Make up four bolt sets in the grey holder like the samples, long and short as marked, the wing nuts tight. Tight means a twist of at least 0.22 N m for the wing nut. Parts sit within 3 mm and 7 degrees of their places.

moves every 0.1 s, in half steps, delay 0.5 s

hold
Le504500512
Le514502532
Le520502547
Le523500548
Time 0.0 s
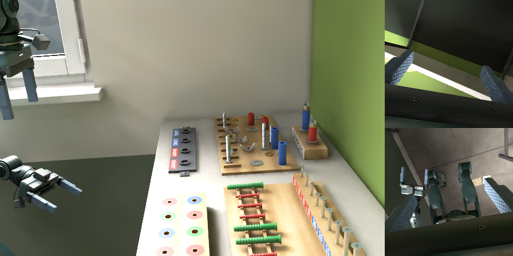C521 R403565465500600501493501400110e391544399 L401650509585538463534514593110e284634554

Le525498549
Le522500540
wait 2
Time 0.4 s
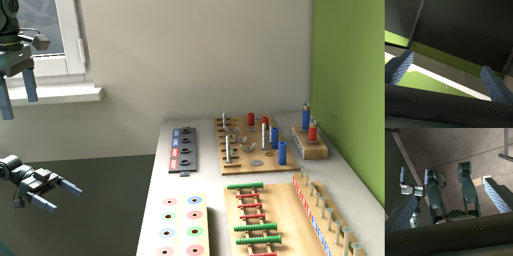C521 R403565465500600501493501400110e391544399 L401650509585538463534514593110e287634560

hold
B501499499
B504495498
B507488496
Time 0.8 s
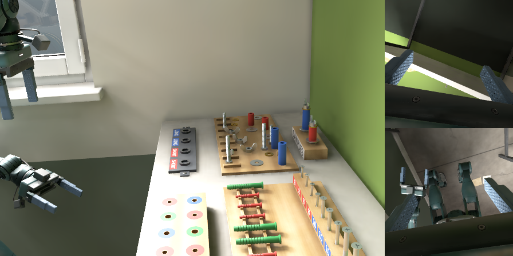C521 R403565465500600501493501400110e391544399 L401650509585538463534514593110e291634568

B511482494
B515477492
B518472490
B521468489
B523465488
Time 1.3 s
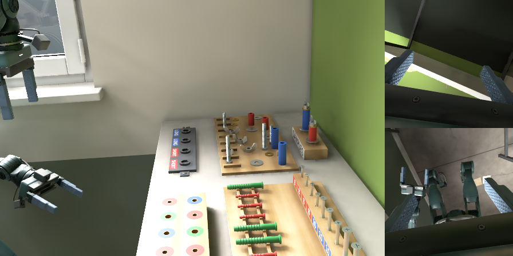C521 R404564464500600501493501400110e392544396 L402650507585538463535514593110e292634565

B523465487
B523464487
B523464487
B522466487
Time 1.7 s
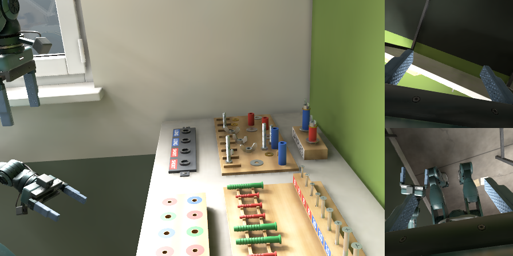C521 R409565450500600501490501401110e396544382 L408650494584538461537514592110e301634554

B520469488
B518472490
B515477492
B511483494
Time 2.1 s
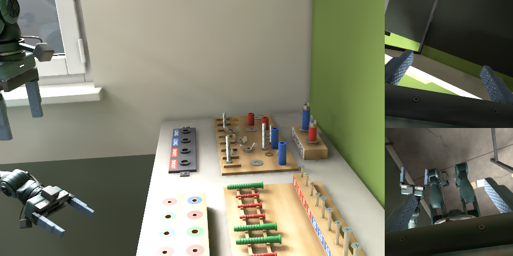C521 R417564431500600501486501401110e401544363 L418650474582538458540514590110e313634538

B507488496
B504494498
hold
hold
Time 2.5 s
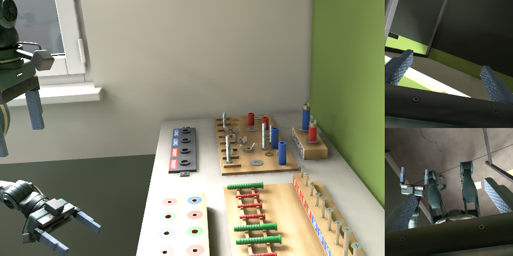C521 R422565413500600501483501401110e404544348 L425650457581539455543514589110e321634526

hold
hold
hold
hold
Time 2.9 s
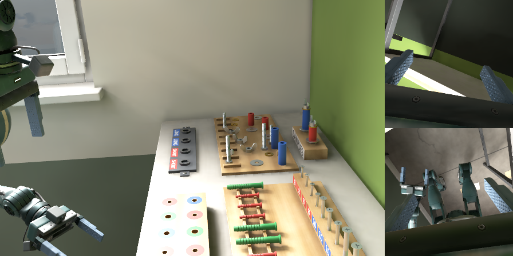C521 R424565408500600501482501402110e405544344 L427650452580539454544514589110e324634522

R500496500 L500496500
R500484500e500484500 L500484500e500484500
R500470500e500470500 L500470500e500468500
R500460500e500458500 L500458500e500458500
R500452500e500454502 L500452500e502458500
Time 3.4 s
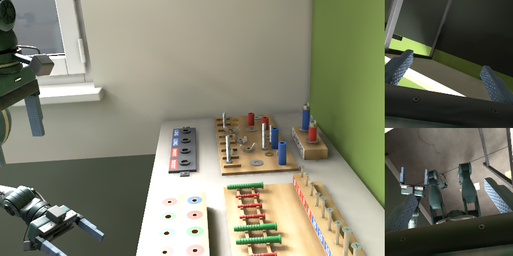C521 R424565408500600501482501402110e405544344 L427650452580538454544514589110e324634523

R500446500e499452504 L500448500e502458500
R500452500e500456502 L500452500e500458500
R500458500e500458500 L500458500e500458500
R500460500e500458500 L500458500e500458500
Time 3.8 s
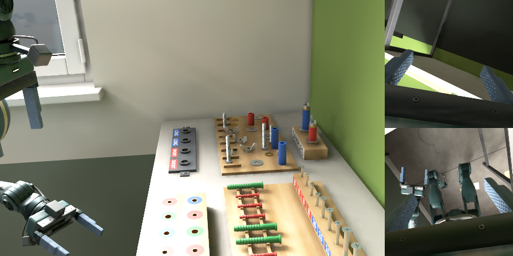C521 R424559408500600501482501402110e405539344 L427644452580538454544514589110e324629523

R500460500e500458500 L500460500e500458500
R500460500e500458500 L500460500e500458500
R500458500e500458500 L500458500e500458500
R500458500e500458500 L500458500e500458500
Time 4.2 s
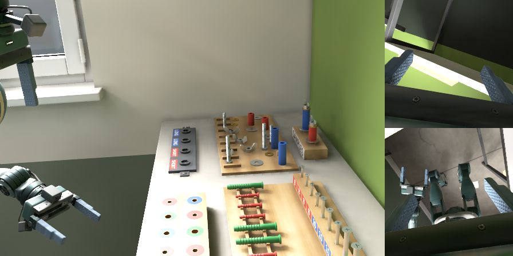C521 R424548408500600501482501402110e405529344 L427634452580538454544514589110e324620523

R500460500e500460500 L500460500e500458500
R500460500e500460500 L500460500e500458500
R500464500e500462498 L500464500e498458500
R500472500e501464496 L500472500e497458497
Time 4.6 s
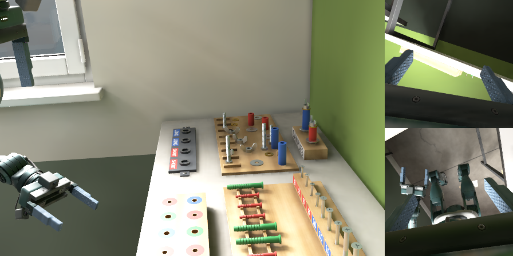C521 R424539408500600501482501402110e405520344 L427625452580538454544514589110e324611523

R500486500 L500484500e498474498
L500496500
hold
hold
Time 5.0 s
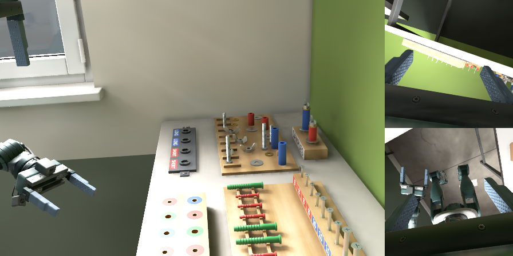C521 R424531408500600501482501402110e405511344 L427616452580538454544514589110e324602523

hold
L502498500
R500498500 L508498500501506504500
L516496500502510511500
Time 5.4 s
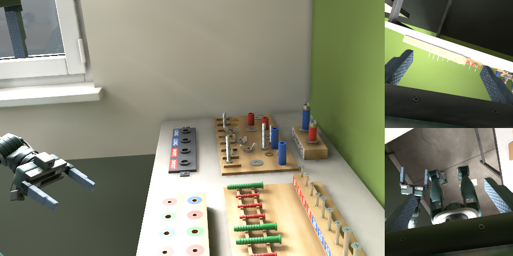C521 R424529408500600501482501402110e405509344 L427615452580538454544514589110e323599523

L527492500502516517500
L531490501503520521500
L534488504507522524500
L537484508508524527500
L538478513512524529500
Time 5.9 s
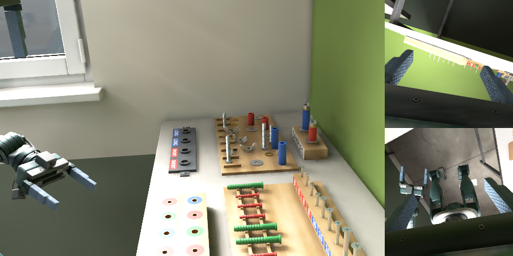C521 R424529408500600501482501402110e405509344 L429614452577541451547515587110e330600527

L533474518514520530500
L530466523518516531500
L526458531520512531500
L518450537521508532500
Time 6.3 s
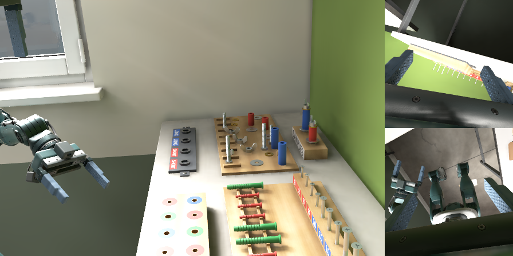C521 R424529408500600501482501402110e405509344 L436612453560556443557521580110e357599541

L511444542524502530500
L503438548524494528500
L497436551525488524500
L489434555526482522500e557446501
